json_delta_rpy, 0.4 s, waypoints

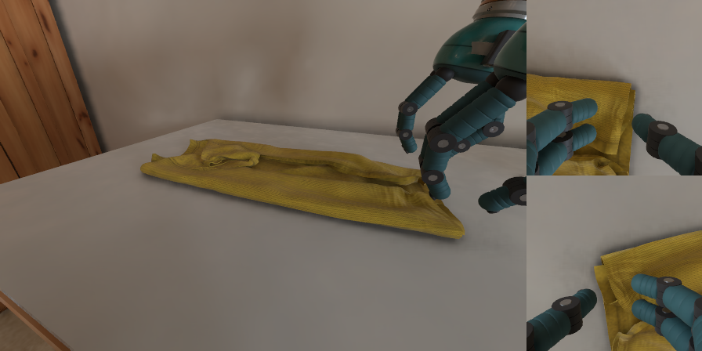R 420 -69 850, 17 20 -97, 1 98 20, 27, tips 0 -23 146, 12 22 146, -12 22 147. L 544 -60 854, -5 21 -98, 0 -98 -21, 28, tips 0 23 146, 12 -22 147, -12 -22 147. Base. Head 24 26. Camera 181 37 948, 82 37 -44, 41 -91 0

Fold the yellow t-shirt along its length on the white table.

{"right": {"position": {"x": 1.1, "y": 2.8, "z": -30.1}, "thumb": {"thumb_x": 0.0, "thumb_y": -0.1, "thumb_z": 0.0}, "index": {"index_x": 0.0, "index_y": 0.3, "index_z": 0.3}, "middle": {"middle_x": 0.0, "middle_y": 0.1, "middle_z": -0.1}}, "left": {"position": {"x": 0.1, "y": -1.8, "z": -32.2}, "thumb": {"thumb_x": 0.0, "thumb_y": 0.1, "thumb_z": 0.0}, "index": {"index_x": 0.0, "index_y": -0.1, "index_z": -0.1}, "middle": {"middle_x": 0.0, "middle_y": 0.4, "middle_z": 0.0}}}
